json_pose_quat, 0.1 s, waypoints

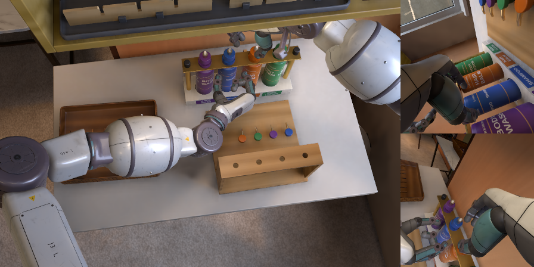R 814 -122 290, 1 0 -100, 72 70 0, 45, tips 22 26 153, 30 91 154, 6 91 154. L 789 -84 164, 96 0 -26, 0 100 0, 36, tips 22 -19 153, 21 -96 154, 8 -54 93. Base. Camera 263 77 1195, 33 -4 -94, -13 -99 0
{"right": {"position": [0.814, -0.122, 0.290], "rotation": [0.006, 0.389, 0.921, 0.000], "gripper": 0.045, "thumb": [0.022, 0.026, 0.153], "index": [0.030, 0.091, 0.154], "middle": [0.006, 0.091, 0.154]}, "left": {"position": [0.789, -0.084, 0.164], "rotation": [0.607, 0.000, 0.795, -0.001], "gripper": 0.036, "thumb": [0.022, -0.019, 0.153], "index": [0.021, -0.096, 0.154], "middle": [0.008, -0.054, 0.093]}, "base": [0.000, 0.000, 0.000]}

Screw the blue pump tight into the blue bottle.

{"right": {"position": [0.810, -0.117, 0.291], "rotation": [0.006, 0.307, 0.952, 0.001], "thumb": [0.022, 0.025, 0.153], "index": [0.030, 0.090, 0.154], "middle": [0.006, 0.092, 0.154]}, "left": {"gripper": 0.035, "thumb": [0.021, -0.019, 0.154], "index": [0.021, -0.097, 0.154]}, "base": [0.000, 0.000, 0.001]}
